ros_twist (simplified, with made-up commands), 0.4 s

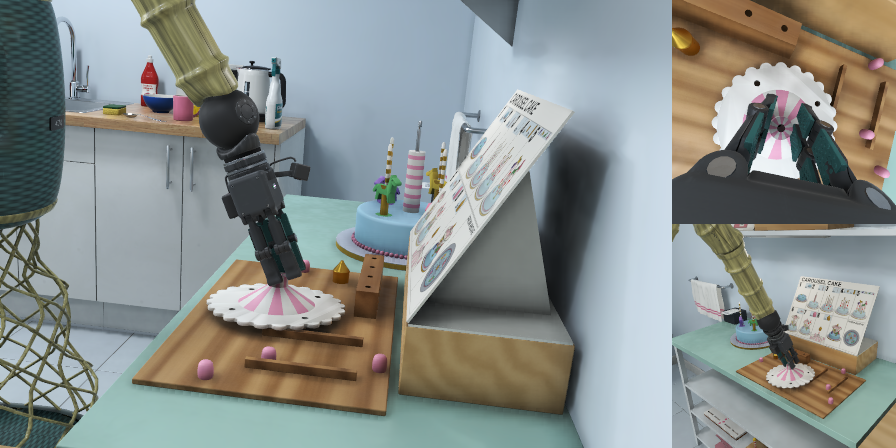R 742 -436 918, 41 -8 -91, -5 -100 7, 29. Base. Camera 851 -1409 1244, -4 97 -25, 100 6 8

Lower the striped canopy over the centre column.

twist: {linear: {x: -0.001, y: 0.001, z: 0.076}, angular: {x: 0.00, y: 0.00, z: 0.00}}
gripper: {position: 0.000}
cmd_vel: {linear: {x: 0.000, y: 0.000}, angular: {z: 0.000}}
